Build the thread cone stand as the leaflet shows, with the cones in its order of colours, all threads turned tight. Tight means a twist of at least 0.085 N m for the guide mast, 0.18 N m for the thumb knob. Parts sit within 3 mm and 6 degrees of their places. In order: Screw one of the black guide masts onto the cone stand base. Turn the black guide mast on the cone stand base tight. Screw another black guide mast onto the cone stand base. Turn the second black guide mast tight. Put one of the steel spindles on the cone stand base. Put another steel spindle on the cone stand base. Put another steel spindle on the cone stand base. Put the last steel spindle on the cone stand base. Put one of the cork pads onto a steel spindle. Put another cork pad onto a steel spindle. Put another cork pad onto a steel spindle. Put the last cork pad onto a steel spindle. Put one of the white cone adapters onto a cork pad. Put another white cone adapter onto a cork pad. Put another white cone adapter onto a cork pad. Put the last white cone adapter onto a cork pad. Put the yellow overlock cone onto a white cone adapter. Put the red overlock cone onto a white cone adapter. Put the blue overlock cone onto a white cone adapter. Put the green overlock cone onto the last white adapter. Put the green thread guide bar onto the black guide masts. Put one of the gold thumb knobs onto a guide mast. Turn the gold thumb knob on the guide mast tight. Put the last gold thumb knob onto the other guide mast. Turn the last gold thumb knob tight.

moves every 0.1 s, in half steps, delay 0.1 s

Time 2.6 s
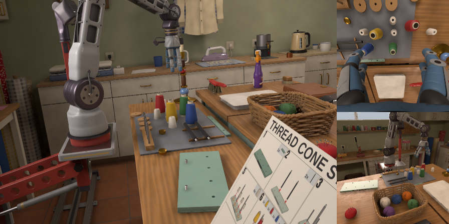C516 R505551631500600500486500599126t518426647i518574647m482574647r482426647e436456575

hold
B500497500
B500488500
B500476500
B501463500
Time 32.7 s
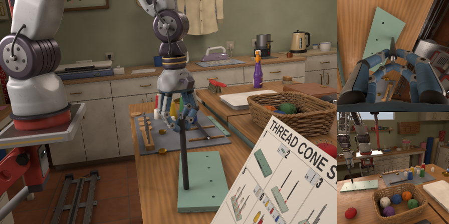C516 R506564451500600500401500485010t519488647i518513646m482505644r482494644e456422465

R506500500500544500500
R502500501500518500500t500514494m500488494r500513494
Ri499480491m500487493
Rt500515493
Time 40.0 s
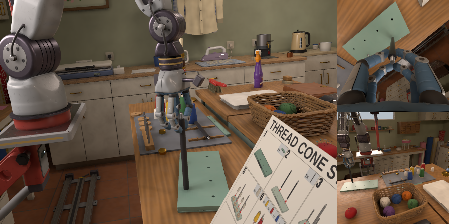C516 R503565450500600500427500432009t518487646i518512646m482506643r482496643e455422464

R517500510500622500500t500516493i499474487
R516500506500604500500i499474487
R511500503500578500500i499475487
R507500502500544498500
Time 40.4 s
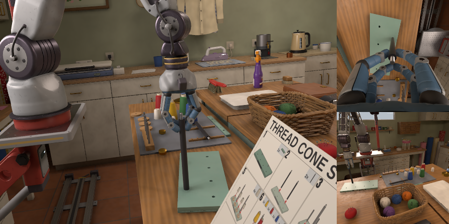C516 R506565451499600500400499497009t518487646i518512646m482506643r482496643e457422464

Rt500516493i499475488m500485492r500516492
R500500500500504500500i499476488
hold
hold
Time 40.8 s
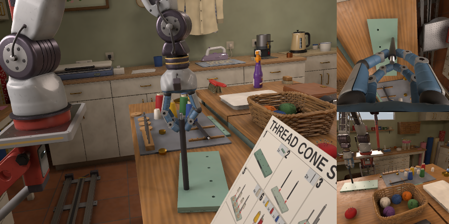C516 R506565451500600500400500505009t518487646i518512646m482506643r482495644e457422465

R498500500500494500500t500508497i499488495m500492497r500508496
R498500500500490500500t501500500i500499500m500499500r500501500
R498500500500488500500t500499500i500501500m500501500r500499500
R498500500500486500500
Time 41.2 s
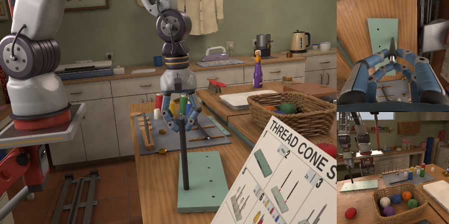C516 R506565451500600500400500500013t519485647i518514647m482508644r482494644e457422465

R494500500500468500500t499500499i500500499m500500499r500499499
R491500498500442500500t500499500i500501500m500501500
R486500495500412500500t500497500i500503500m500503500r500497500
R484500494500390500500t500497500i500503500
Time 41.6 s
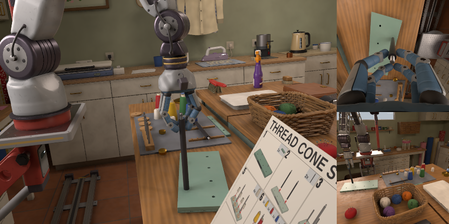C516 R505565451500600500407500464016t518484647i518516647m482509644r482493644e456422464

R485500489500378500500t500499500
R488500486500374500500m500504501r500494501
R491500482500374500500m500505502r500493502
R493500481500374500500m500505502
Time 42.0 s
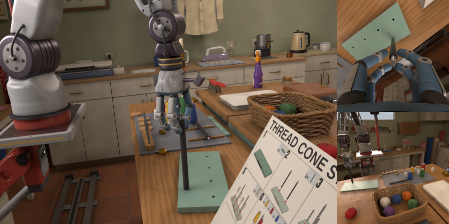C516 R502565448500600500477500403019t518482647i518517647m482514645r482486645e454421463

R499500480498374500500m500504502r500496502
R503500481498374500500
R508500482498374500500
R510500483500374502500m500501500r500499500
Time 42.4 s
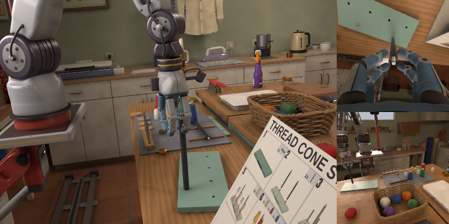C516 R502565444500600500550500414019t518482647i518517647m482517647r482483647e454422461

R513500486500372502500
R516500490500374500500
R519500495500374500500
R520500497500374500500
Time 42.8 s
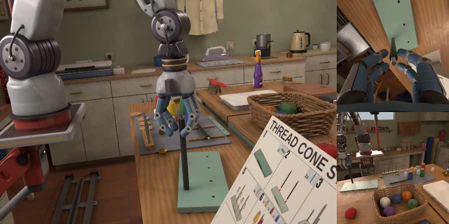C516 R505564442500600500599500483019t518482647i518517647m482517647r482483646e456423460

R519502503500374500500
R518500506500374500500
R517500512498374500500
R514500513498374500500
